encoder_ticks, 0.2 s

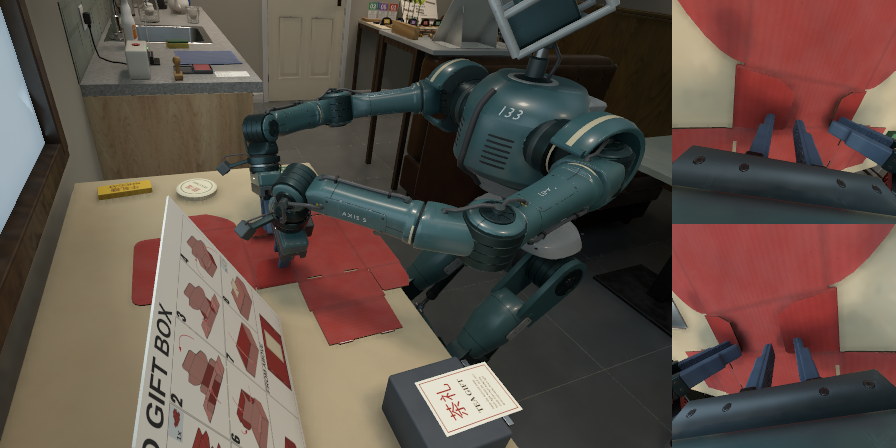R joints 77 21 -73 64 91 -81 41, 581 -58 829, 1 38 -92, 0 -92 -38, 28. L joints 82 20 -82 63 97 -76 41, 580 47 828, 1 -37 -93, 0 -93 37, 27. Torso joints 279. Base. Camera 744 681 1334, -33 -77 -54, -93 35 8
2930,2282,1216,2778,3079,1131,2511,28,2985,2272,1110,2768,3154,1183,2519,27,279,0,0,2048

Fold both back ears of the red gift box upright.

2919,2296,1216,2824,3076,1133,2542,28,2978,2303,1110,2825,3150,1185,2544,28,279,0,0,2048
